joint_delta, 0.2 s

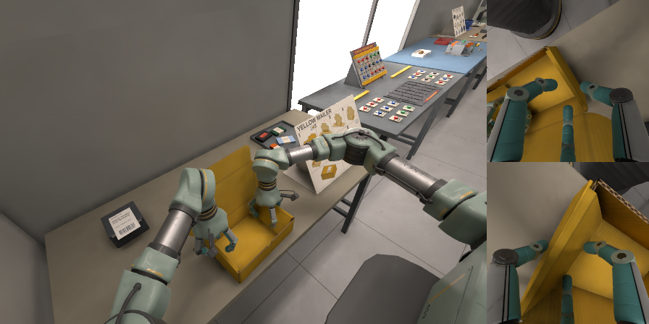R joints 93 20 -98 80 -112 102 116, 542 -80 39, -9 4 -99, -3 100 5, 67, tips 0 -42 147, 31 18 147, -41 22 144. L joints 96 30 -85 88 -123 120 109, 533 141 130, -5 -5 -100, -1 100 -5, 44, tips 0 31 147, 28 -11 146, -26 -15 146. Torso joints 267. Base. Camera 215 281 703, 60 -49 -64, -67 -74 -6

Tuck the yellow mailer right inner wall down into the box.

R521451450474474536497493t500499500i496497500m510496503 L500499500499501500499501t500499500i499495501m500500500
